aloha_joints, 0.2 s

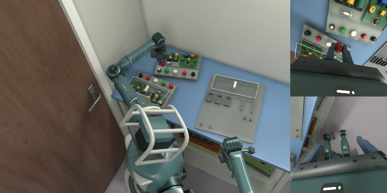R joints 116 38 -87 119 -62 96 -97, 334 -113 1102, 0 0 -100, 0 -100 0, 110. L joints 82 108 -74 93 -87 98 -134, 254 625 1004, 0 0 -100, 87 -49 0, 23. Torso joints 377. Base. Camera 32 -532 2477, 3 55 -84, 95 -28 -15
[1.431, 1.888, -1.293, 1.615, -1.517, 1.717, -2.346, 0.21, 2.030, 0.671, -1.517, 2.075, -1.089, 1.684, -1.697, 1.00, 0.377, 0.000, 0.000, 0.000]

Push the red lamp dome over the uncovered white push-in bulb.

[1.404, 1.883, -1.299, 1.473, -1.535, 1.690, -2.485, 0.00, 2.030, 0.670, -1.517, 2.074, -1.089, 1.684, -1.697, 1.00, 0.377, 0.000, 0.000, 0.000]
